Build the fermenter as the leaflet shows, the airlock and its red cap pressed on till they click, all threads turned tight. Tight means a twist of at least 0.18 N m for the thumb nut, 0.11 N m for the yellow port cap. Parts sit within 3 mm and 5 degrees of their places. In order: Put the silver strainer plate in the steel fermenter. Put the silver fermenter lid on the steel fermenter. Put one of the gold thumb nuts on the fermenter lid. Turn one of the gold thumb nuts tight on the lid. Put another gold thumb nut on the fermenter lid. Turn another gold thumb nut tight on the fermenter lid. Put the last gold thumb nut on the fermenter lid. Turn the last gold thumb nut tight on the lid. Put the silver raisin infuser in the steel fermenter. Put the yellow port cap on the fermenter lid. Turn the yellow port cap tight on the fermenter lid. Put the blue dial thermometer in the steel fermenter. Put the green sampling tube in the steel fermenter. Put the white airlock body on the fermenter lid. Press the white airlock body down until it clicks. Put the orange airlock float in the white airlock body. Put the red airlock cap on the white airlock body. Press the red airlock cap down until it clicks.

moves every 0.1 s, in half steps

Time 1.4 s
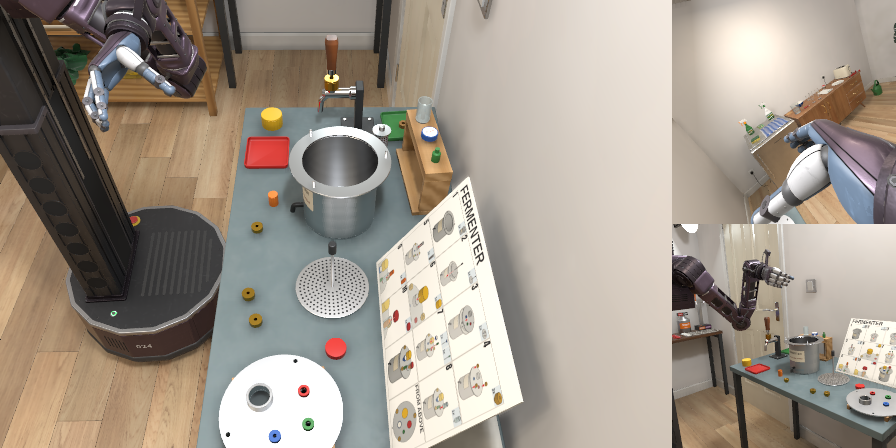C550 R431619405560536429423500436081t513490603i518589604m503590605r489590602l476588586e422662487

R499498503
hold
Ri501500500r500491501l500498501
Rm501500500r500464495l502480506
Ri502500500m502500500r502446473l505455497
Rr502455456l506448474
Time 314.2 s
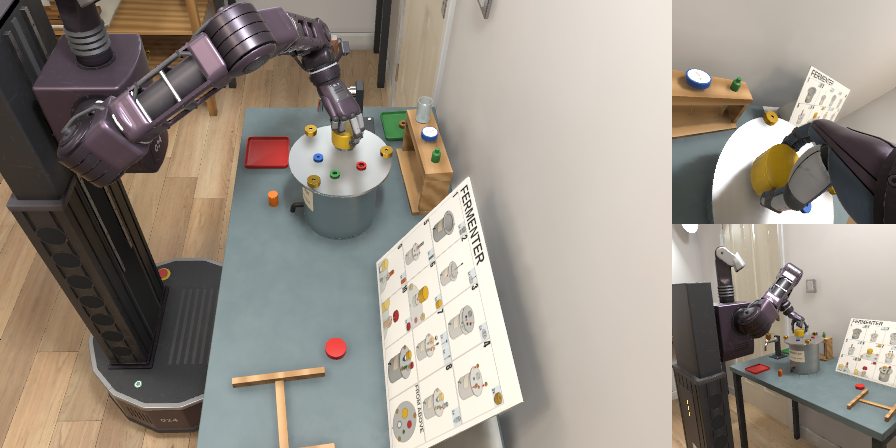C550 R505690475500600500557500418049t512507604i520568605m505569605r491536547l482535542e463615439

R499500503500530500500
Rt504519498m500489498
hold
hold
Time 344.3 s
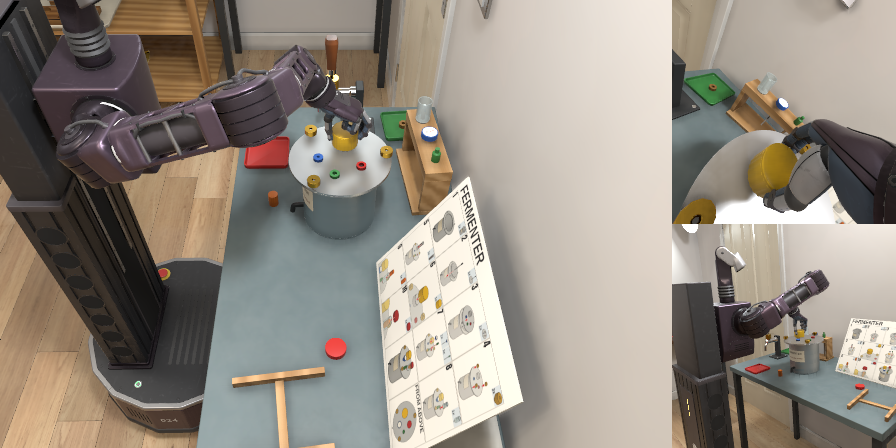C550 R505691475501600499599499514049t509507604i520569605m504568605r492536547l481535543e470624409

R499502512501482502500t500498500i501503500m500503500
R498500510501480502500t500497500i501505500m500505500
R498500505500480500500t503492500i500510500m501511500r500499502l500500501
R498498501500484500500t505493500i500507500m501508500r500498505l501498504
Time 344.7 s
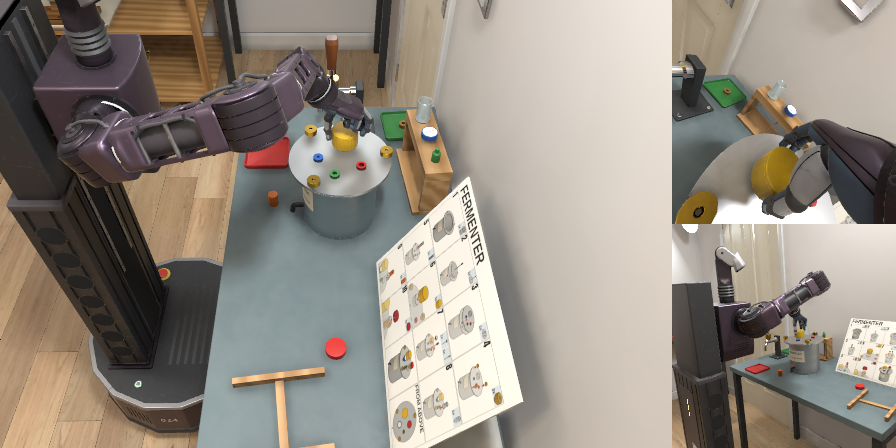C550 R505691476500600500596500527063t509501604i520577605m504576605r492535548l481535543e470625406

R499498498500488500500t505495500r500499504l500499503
R498498501500492500500t503500500l501498504
R498500501500494500500r500501503l500499503
Rl501499503
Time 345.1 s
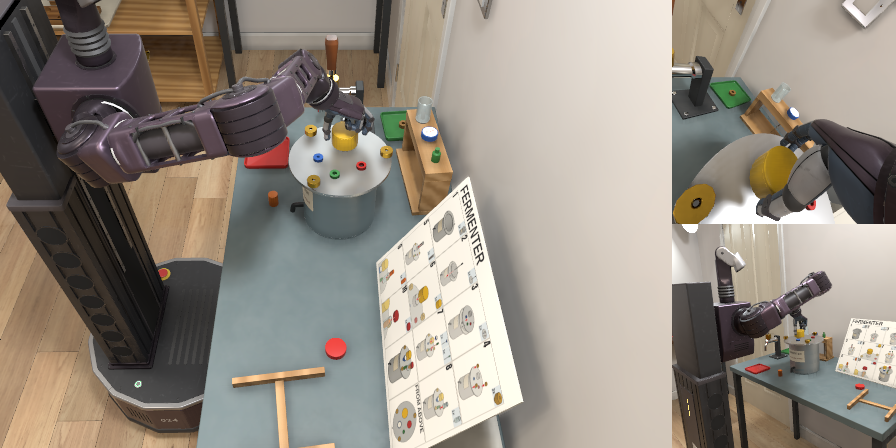C550 R505691476500600500595500532067t513499604i520578605m505579605r492535552l482533548e469626405

Rr500500503
Rt500501500
Rl500500501
R497494504r500500501
R497480504
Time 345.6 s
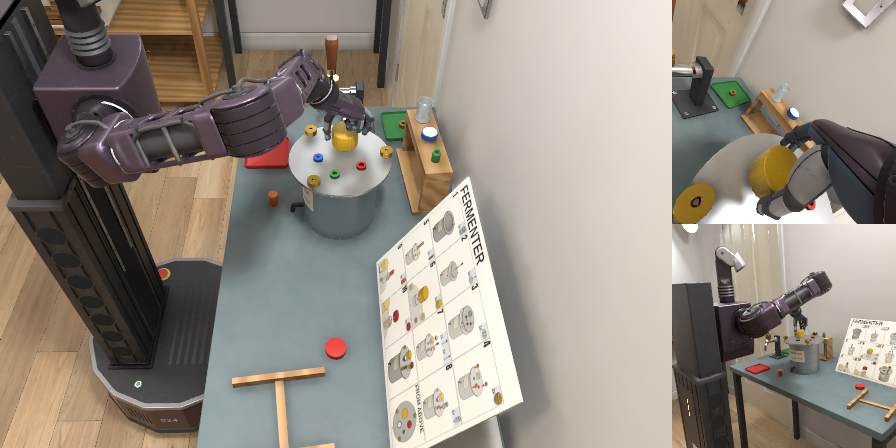C550 R505690476500600500595500532066t513500604i520578605m505579605r492534555l482533550e469626404

R499468503r500499501
R498462501
R498464501
R499470503
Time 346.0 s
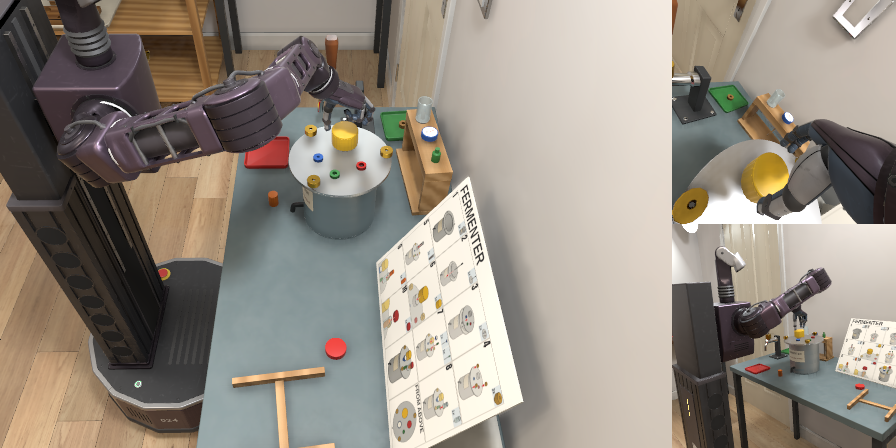C550 R505683475500600500595500532066t513500604i520578605m505579605r492534555l482533550e468623404

R499478503
R497488504
hold
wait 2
Rt500499500i499501500m500498500
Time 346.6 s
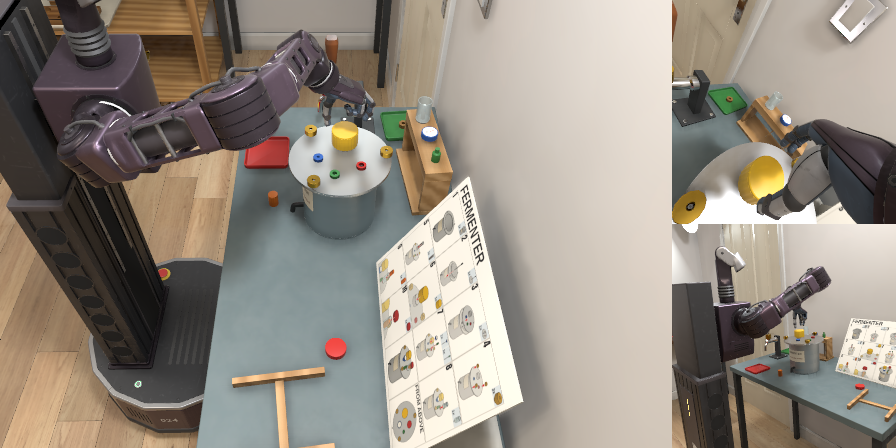C550 R505681476500600500595500532066t513500604i520578605m505579605r492534555l482533550e467621404

Rt500497500i497504500m499483496
Rt500493500i495508499m499468483
Rt500491500i494509499m500464467
Rt500492499m501475466
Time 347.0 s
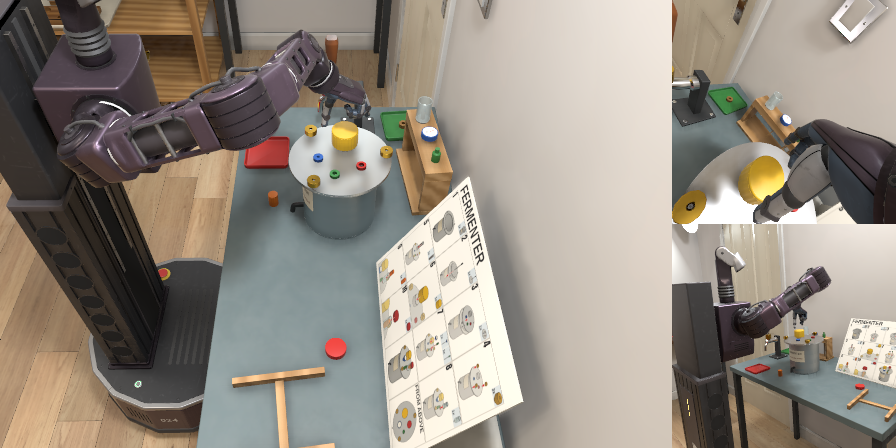C550 R505681476500600500595500532061t512492604i515588604m504543582r492534555l482533550e467621404

Rt500496499i497503499m501488477
hold
Rm500498494
Rm500500495
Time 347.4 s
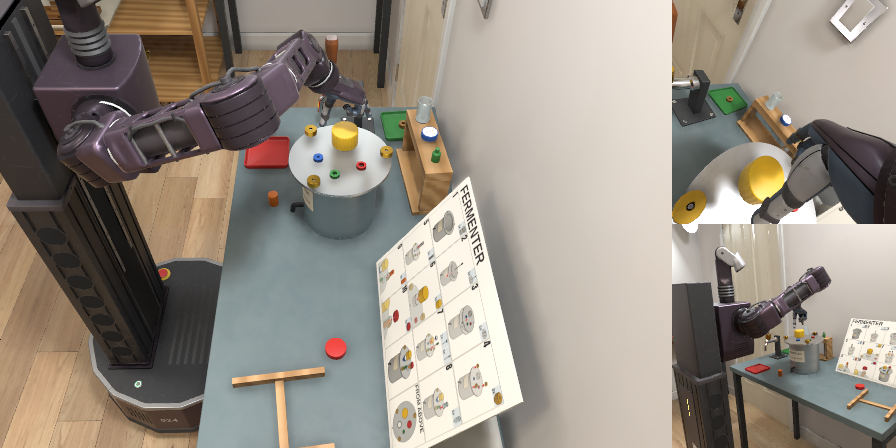C550 R505681476500600500595500532060t513490603i513589604m505536566r492534555l482533550e467621404

hold
hold
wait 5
R508484503505510502500t500505501i500495501
R518470505512518503500t500517501i500483501
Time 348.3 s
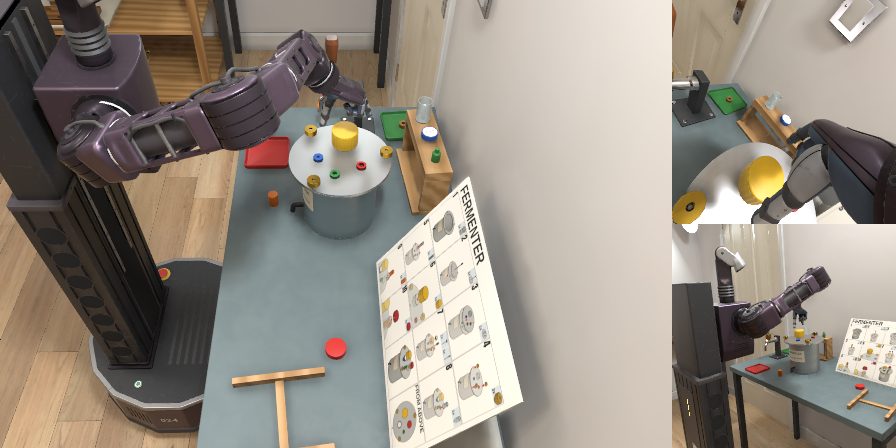C550 R506681476499600501595500530059t513490603i513588604m505537562r492534555l482533550e467621404

R537476508518526505500t500516501i500483501
R555496513520528504500t500513500
R566510517521530503500t500505500
R566514517523530502500t500505500i500494500e517526521
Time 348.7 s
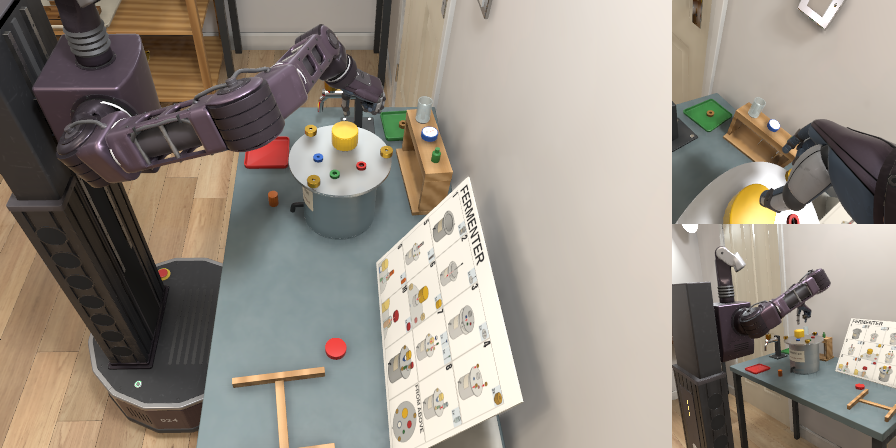C550 R514678478498599512599501515035t513506604i513572605m505537562r492534555l482533550e469624406

R563514516522530500500t500501500i500499500e516524523
R562512514521530498500
R563514516523530498500
R563514516522530496500
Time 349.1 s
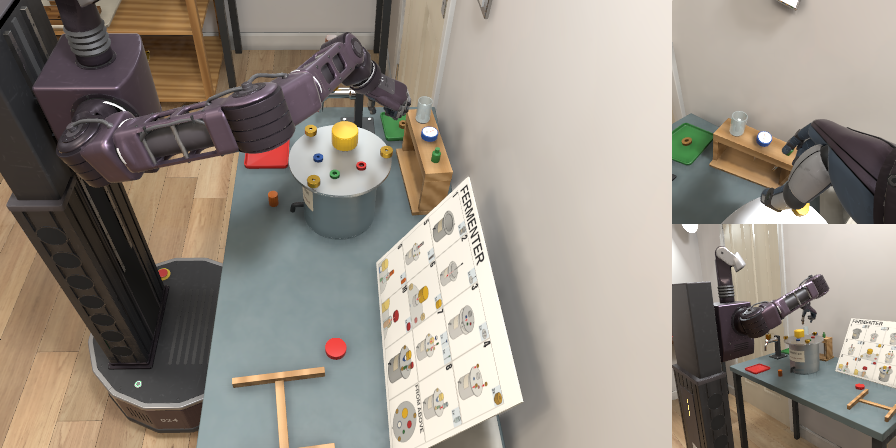C550 R527681481501596528600501494032t513508604i513570605m505537562r492534555l482533550e472630411

R563514516522530494500
R562514517522532494500
R560520518522532494500
R558524518521530492500
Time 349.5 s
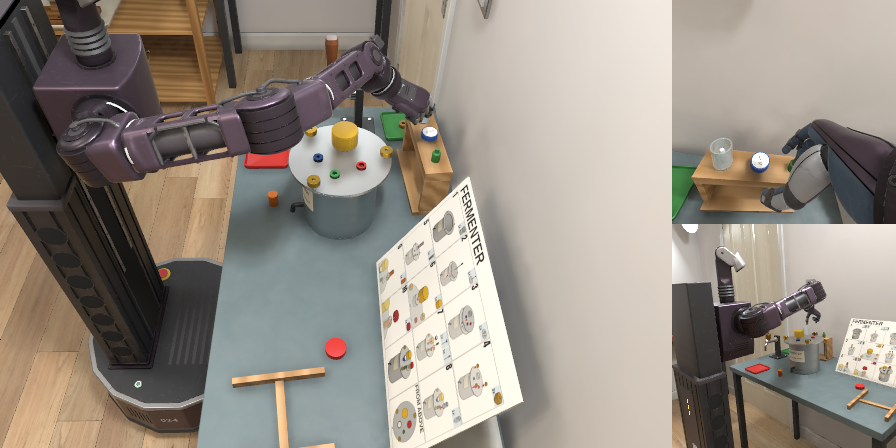C550 R540684484511591541596501473033t513508604i513570605m505537562r492534555l482533550e475636418

R548530517518528491500
R538534515518526491500
R522532514514520491500
R512528510510516493500
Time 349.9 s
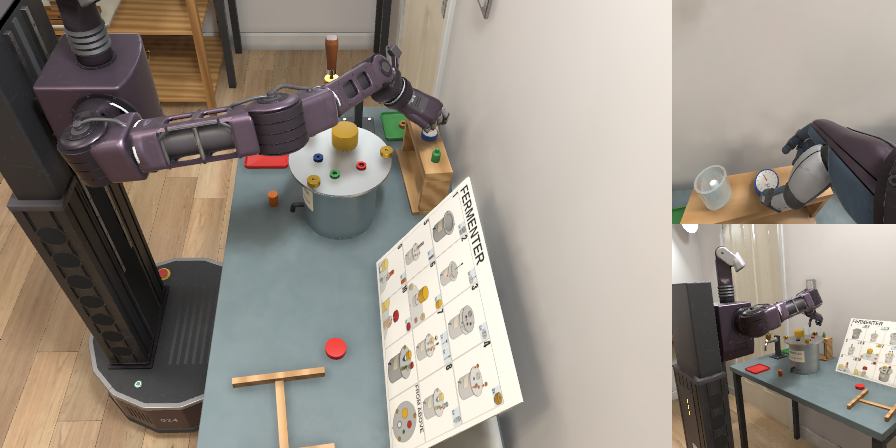C550 R551691488524584549589501455033t513508604i513570605m505537562r492534555l482533550e477644424

R503516505
R499508503
hold
hold
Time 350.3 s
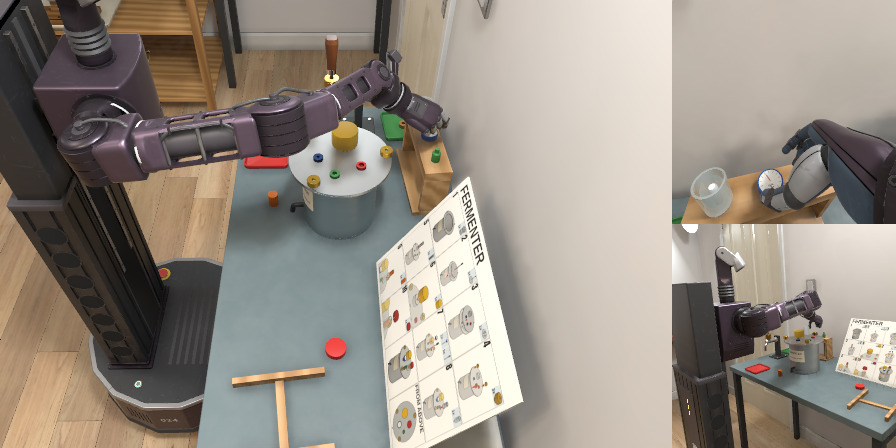C550 R551693488528582550587500452033t513508604i513570605m505537562r492534555l482533550e477645425

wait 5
R497498499
hold
hold
hold
R501518506
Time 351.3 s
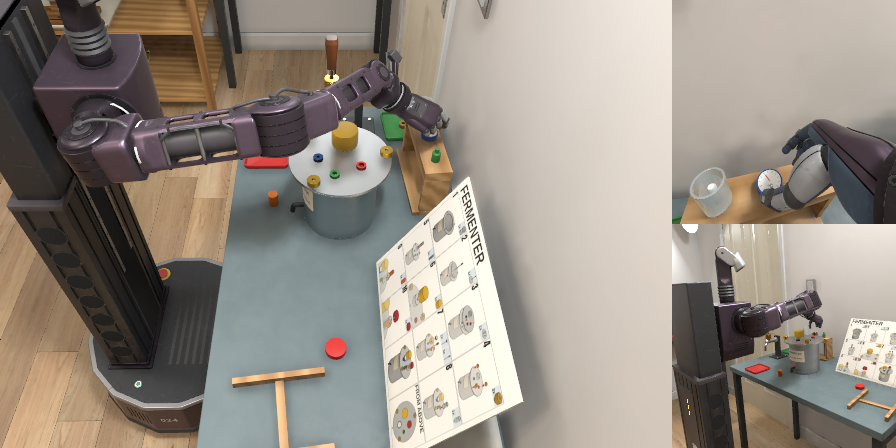C550 R551693488528582550587500452033t513508604i513570605m505537562r492534555l482533550e477645425

R504536507
R504544509
R504540509
R502532508
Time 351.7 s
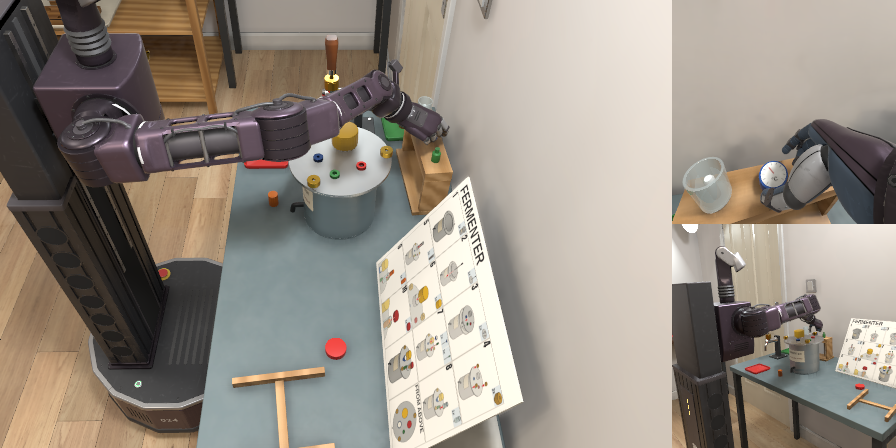C550 R553700489528582550587500452033t513508604i513570605m505537562r492534555l482533550e477650428

R499524507
R499514503
hold
hold
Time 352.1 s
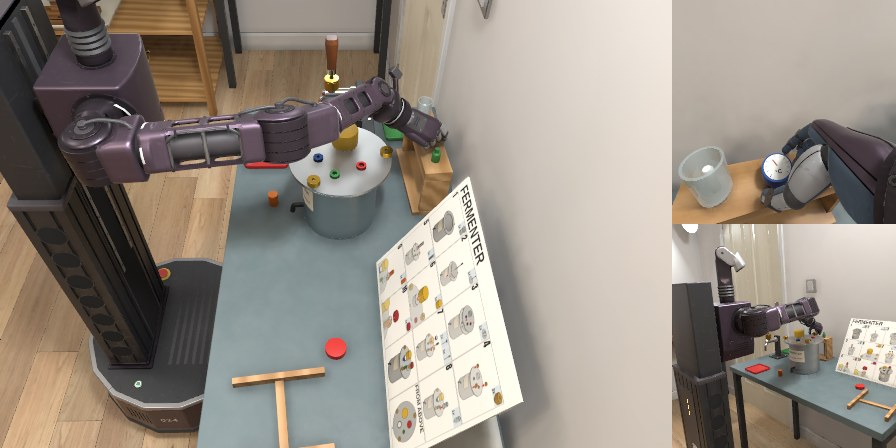C550 R553704490528582550588500452033t513508604i513570605m505537562r492534555l482533550e477653429

hold
Rt500505500i500494500
hold
hold
Rt500504500i500495500
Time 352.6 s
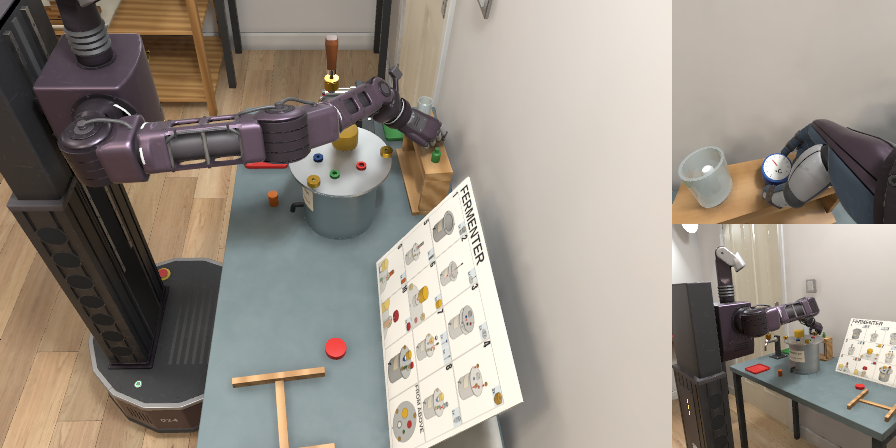C550 R553704490528582550587500452025t513513604i513564605m505537562r492534555l482533550e477653429

Rt500504500i500496500
Rt500504500i500496500
Rt500501500i500499500
Rt500503500i500496500
Rt501508499i501492499m500500498r500500498l500500498
Rt501512498i501488498m500500497l501500498
Rr500500497
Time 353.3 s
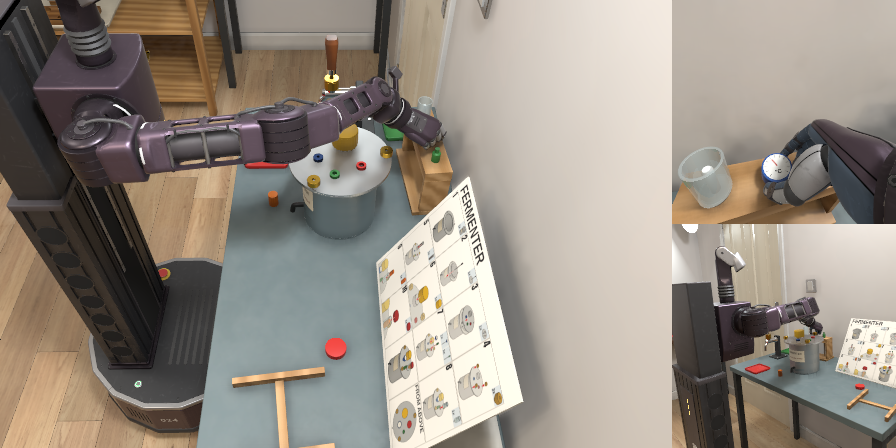C550 R553704490528582550587500452021t513515605i513561605m505537561r492534554l482533549e477653429

Rt501513497i501488497m500500497l501500498
Rr500500498
Rt500512498m500500497r500500498l500500498
Rr500500498l500500498
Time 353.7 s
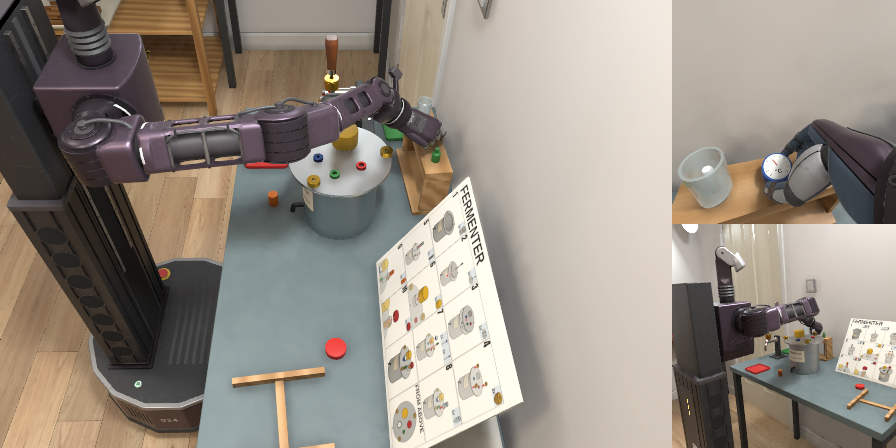C550 R553704490528582550587500452020t513516604i513561605m505537557r492533552l483533547e477653429

R496494502
R496476502t501513498m500500498r500500498l500500498
R498452501
R498424501
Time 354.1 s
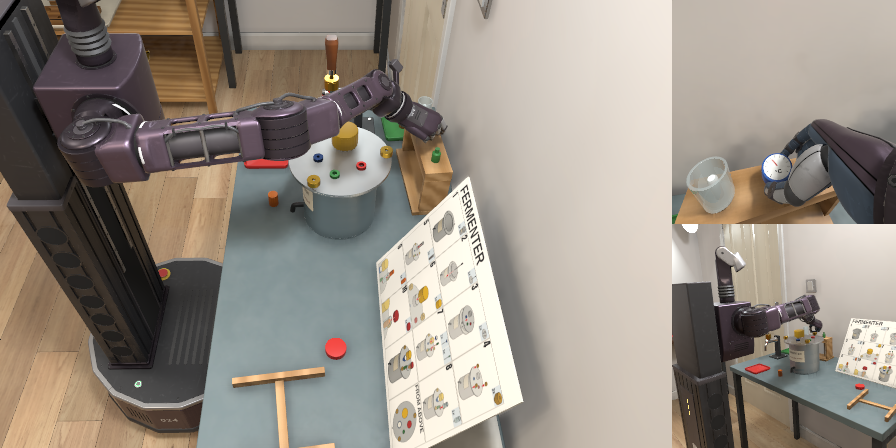C550 R553700490528582550587500451020t512516604i513561605m505537555r492533549l482533545e477650428

R498402501m500501498r499501498l500501499
R498386501
R496382502500498500500
R490380498500490500500
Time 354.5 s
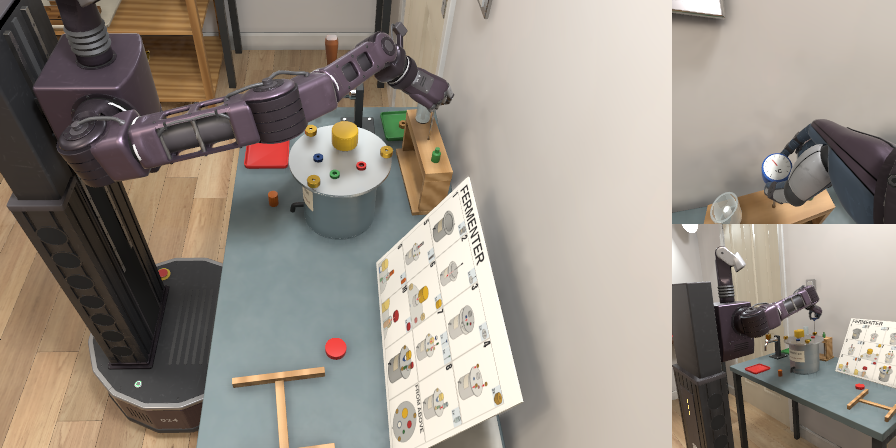C550 R553679490528582550588500452021t512516604i513561605m505538553r491534548l482534544e476639427

R479384493500478500500
R456400479500470500500
R431420467500466500500e478448409
R410444457500466500500
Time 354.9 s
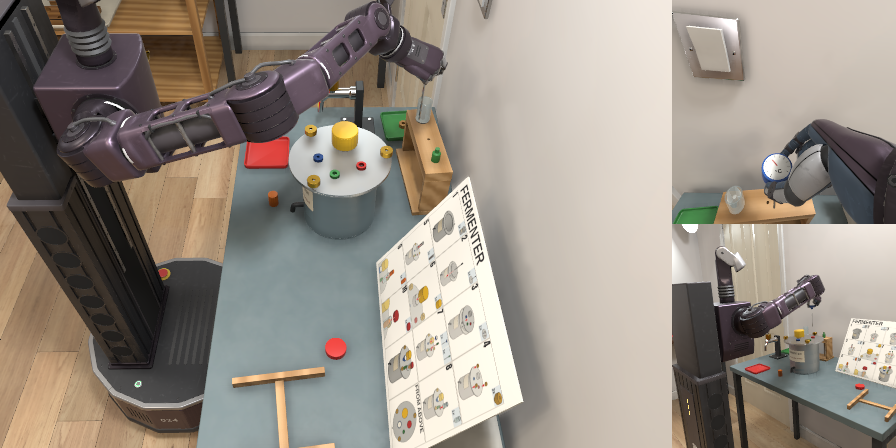C550 R543658485517582555596500471021t512516604i513561605m505538553r491534548l482534544e473629416

R398460454500466500500
R395470453501466502500
R392472452501464502500
R393472454501464502500
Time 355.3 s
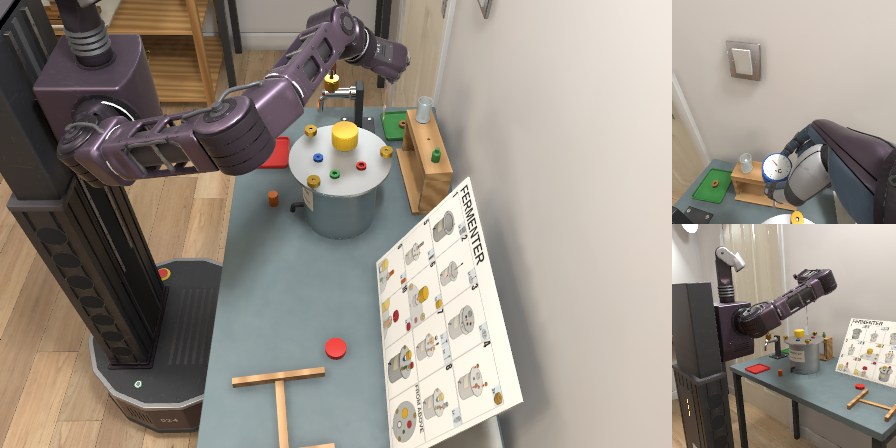C550 R522651476504582557600500493021t512516604i513561605m505538553r491534548l482534544e466624395

R393472454500466500500
R393476454498466501500e451502417
R396484455498466501500e452508423
R406506461499466503500e457520430
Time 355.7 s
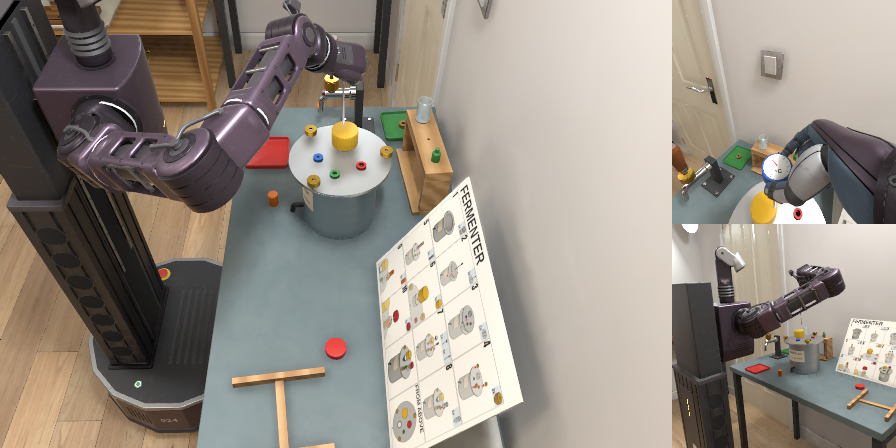C550 R501647467492582557599499516021t512516604i513561605m505538553r491534548l482534544e456625378

R424532468501470502500
R450552480501476502500
R471558490499480503500
R488552497499484503500
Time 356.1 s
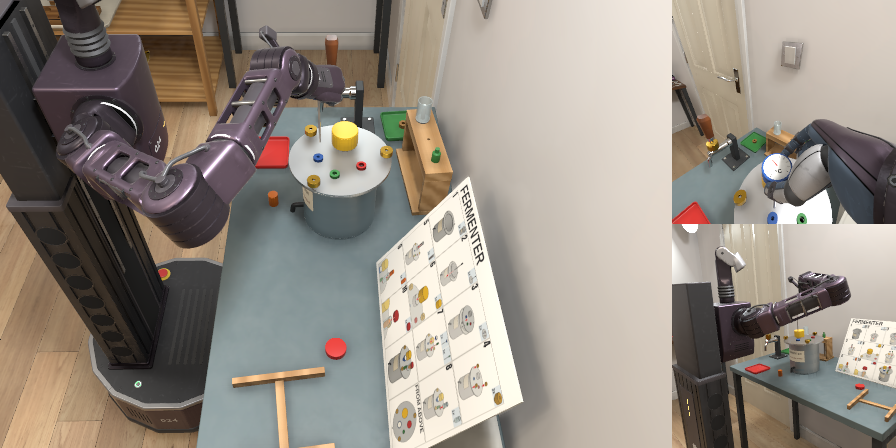C550 R492656462482582555595500531021t512516604i513561605m505538553r491534548l482534544e452632369

R494542501498486501500
R498524501500492500500
hold
hold
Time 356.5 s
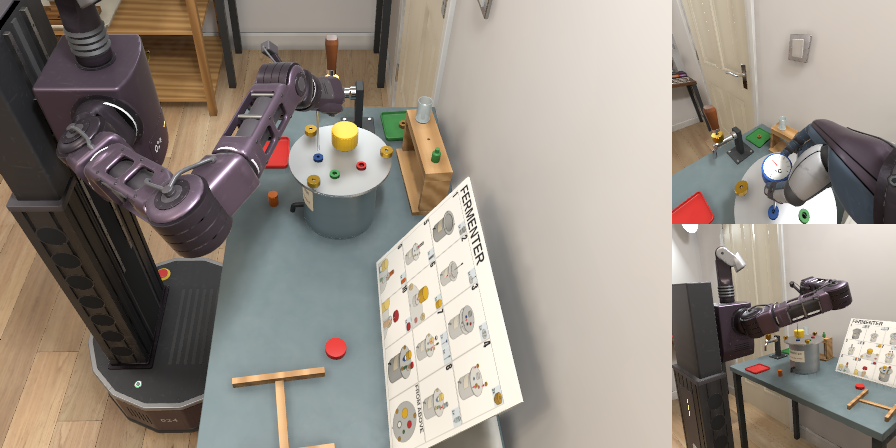C550 R492661462479582554593500536021t512516604i513561605m505538553r491534548l482534544e453635368

R499500503
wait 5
R498502501
R498506501
R499508503501500502500
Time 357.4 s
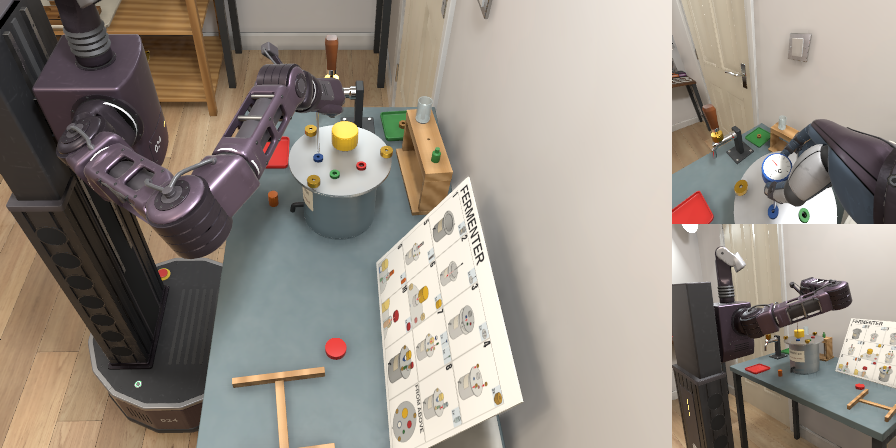C550 R492662462479582554593500536021t512516604i513561605m505538553r491534548l482534544e453636368

R497510504
R497510504
R498508501
R498508501
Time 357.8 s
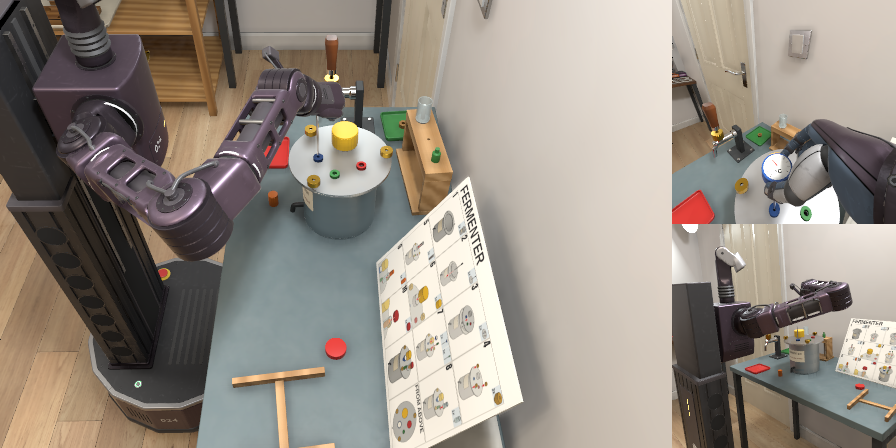C550 R492663462479581554593501536021t512516604i513561605m505538553r491534548l482534544e453637368

R499508503
R497510504
R497508504
R498508501
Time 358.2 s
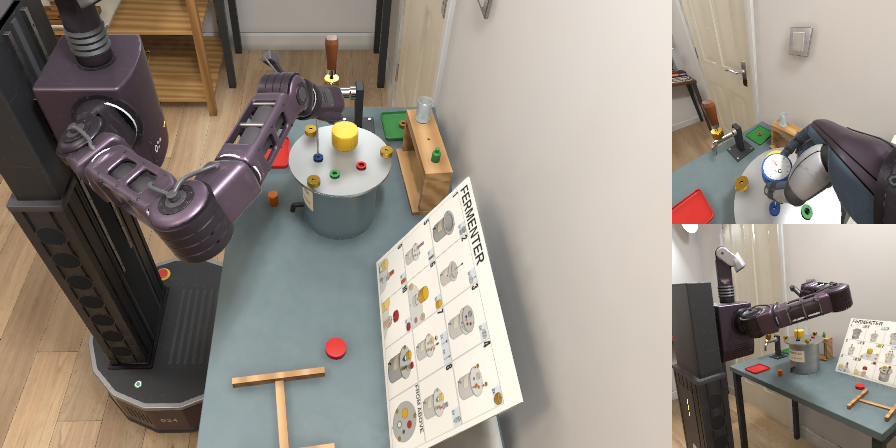C550 R492665462479581554593500536021t512516604i513561605m505538553r491534548l482534544e453638368

R498508501
R499510503
R499510503
hold
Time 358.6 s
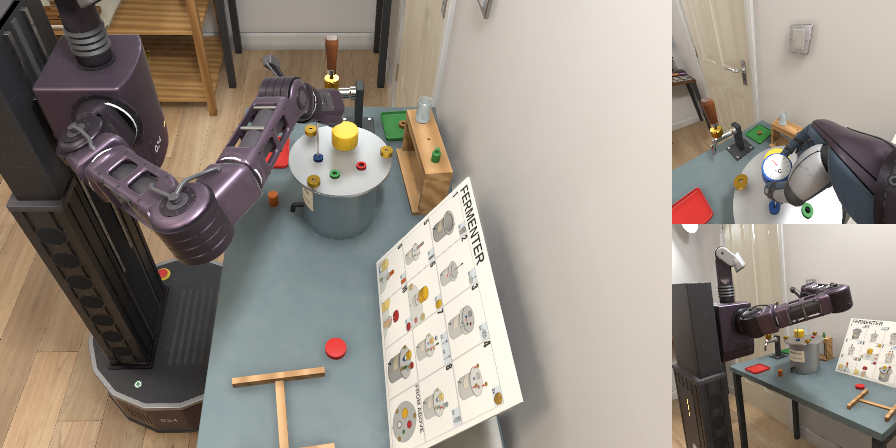C550 R492667462479581554593500536021t512516604i513561605m505538553r491534548l482534544e453639368

hold
hold
R499514503
R499532503
R499548503e502518495
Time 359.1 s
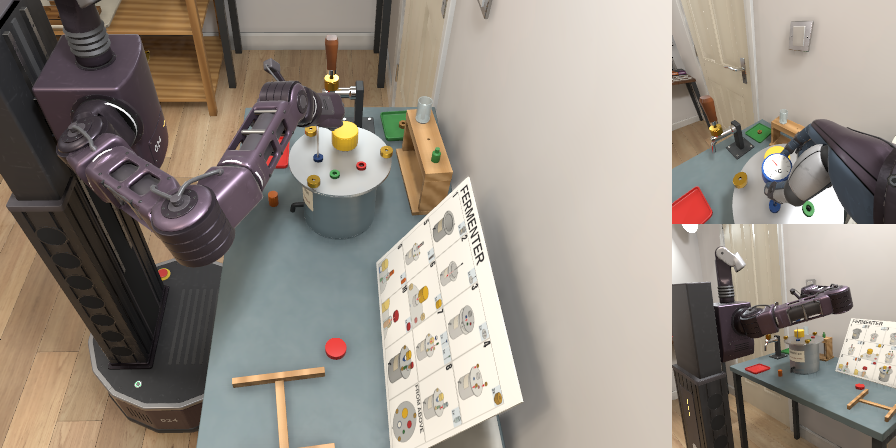C550 R492670462479581554593500536021t512516604i513561605m505538553r491534548l482534544e454640368

R498552501e500516496
R496552502
R496550502
R499544503
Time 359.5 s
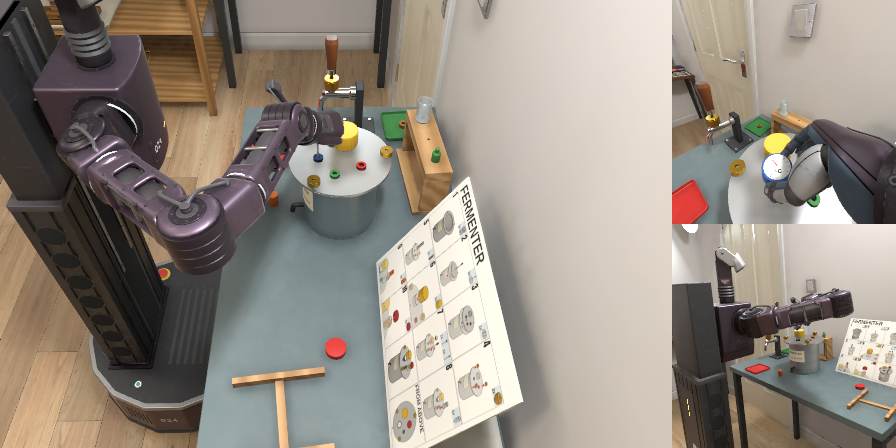C550 R492679462479581554593500536021t512516604i513561605m505538553r491534548l482534544e454644367

R499540503
R499534503
R498530501
R498524501
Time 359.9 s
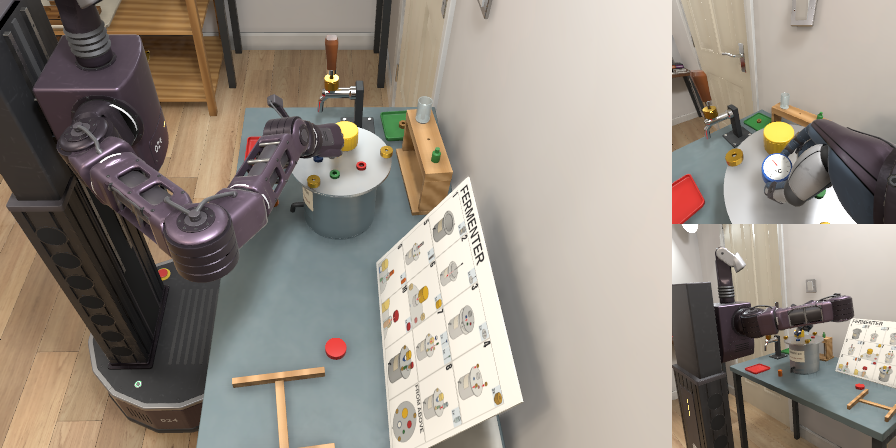C550 R492688462479581554593500536021t512516604i513561605m505538553r491534548l482534544e455648367

R498522501
R499516503
R499512503
R499508503t502513498i501488498r500501499l500501499
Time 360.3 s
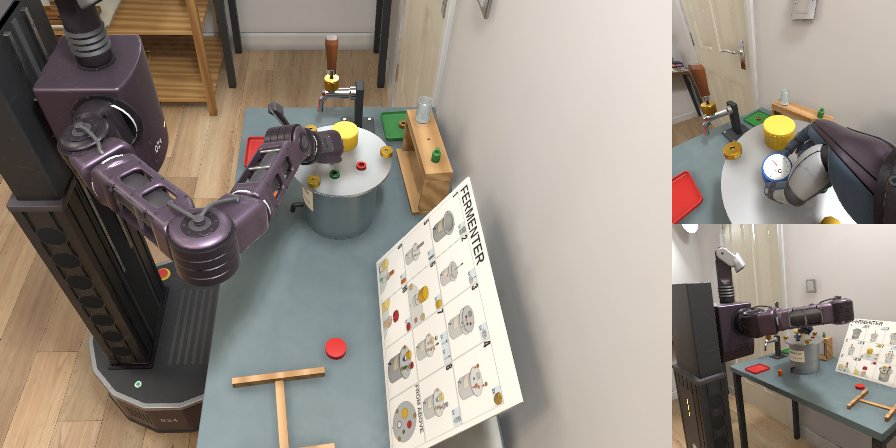C550 R492691462479581554593500536021t512516604i513561605m505538553r491534548l482534544e455650367

hold
hold
R498498501
hold
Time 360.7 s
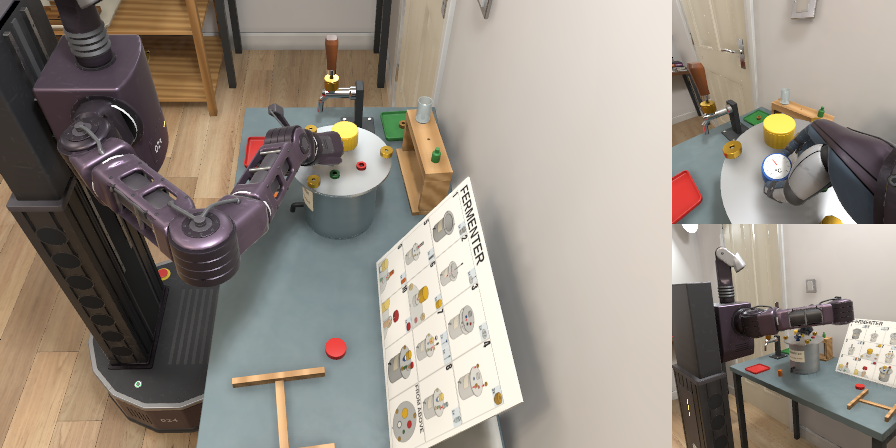C550 R492692462479581554593501536020t513516605i512561605m505538553r491535547l482535543e455650367

Rt501506499i501494499
Rt499500500i501500500
Rt500498500i500502500
Rt500496500i500504500
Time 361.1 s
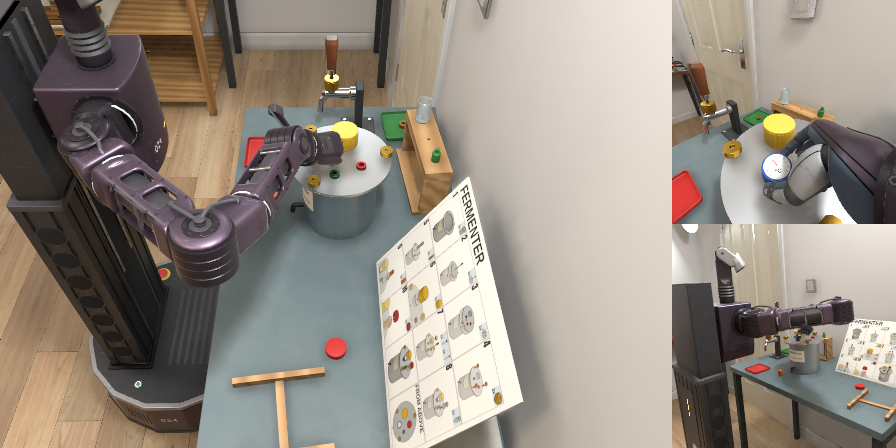C550 R492692462479581554593500536023t513515605i513563605m505538553r491535547l482535543e455650367

Rt500491500i499509500m500499502r500500501l500500501
Rt500492500i500508500m500500505r500499503l501498502
Rt500496500i500505500m500500505r500499506l500498504
Rm500500505l500499503
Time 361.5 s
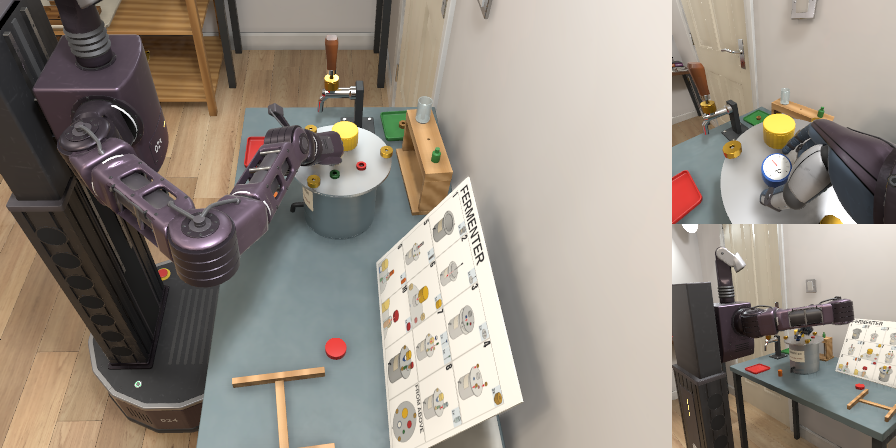C550 R492692462479581554593500536034t513507605i512570606m505537556r492534549l482534544e455650367

R500492500t500501500m500500504l500500502
R501478497m500499504r500500502l500501503
R502466495r500500502
R501460493l500500501
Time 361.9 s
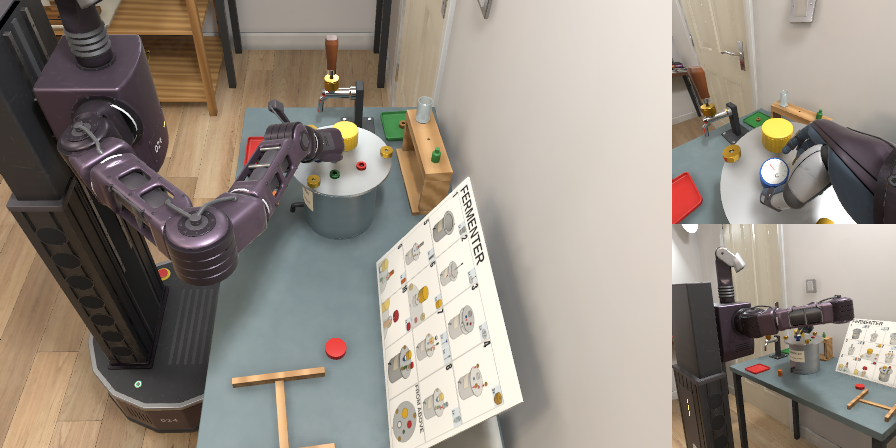C550 R492689462479581554593500536033t513508605i512571606m505537561r492534553l482534548e454649366

R501460493r500500502l500500501
R500468496
R501478497e495484498
Rl501499501
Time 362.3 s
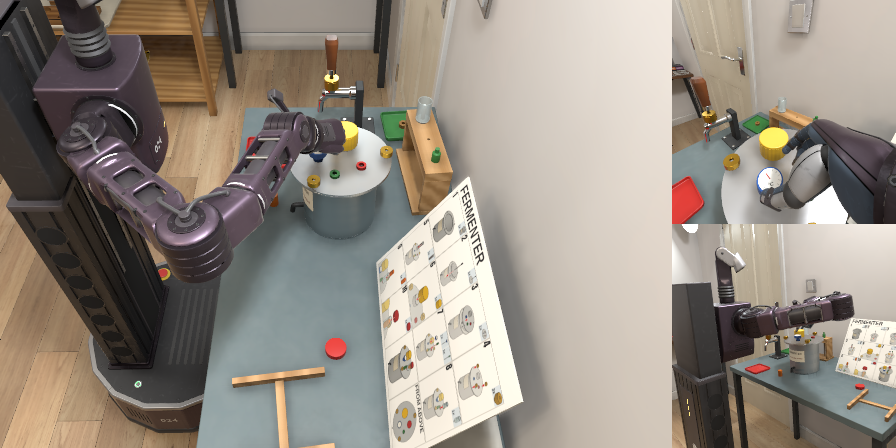C550 R492682460479581554593500536033t513508605i512571606m505536562r492534555l481534549e453645366

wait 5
R499500503
hold
hold
R521502506502506499500t499504500i500496500
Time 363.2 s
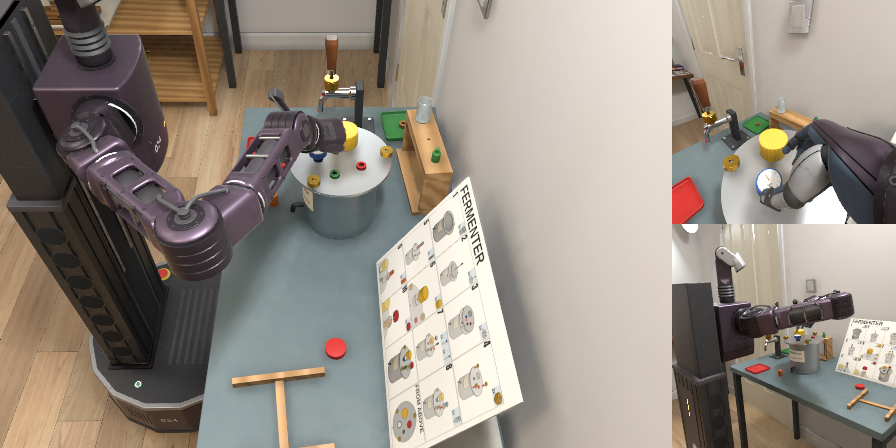C550 R493682460479581554593500536033t513508605i512571606m505536562r492534556l482533550e453645366

R544504508503510501500
R570506511505516502500t500504500i500496500
R586508512505520502500t500504500i500495500
R600510514507524501500t500504500i500495500
